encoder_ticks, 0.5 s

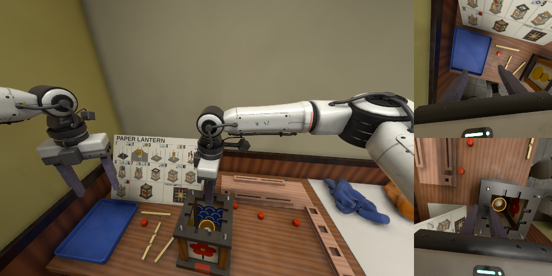R joints 104 31 -103 97 -79 83 1, 465 -121 975, -1 0 -100, -90 44 1, 28. L joints 119 29 -123 78 -61 79 -140, 540 200 1027, 0 0 -100, 0 -100 0, 80. Torso joints 380. Base. Camera 157 -24 1375, 83 -23 -50, -27 -96 0
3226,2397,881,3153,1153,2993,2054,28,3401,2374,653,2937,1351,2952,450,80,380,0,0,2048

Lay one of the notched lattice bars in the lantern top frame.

3239,2398,889,3152,1165,3007,2053,40,3401,2375,653,2938,1351,2952,450,80,381,0,0,2048
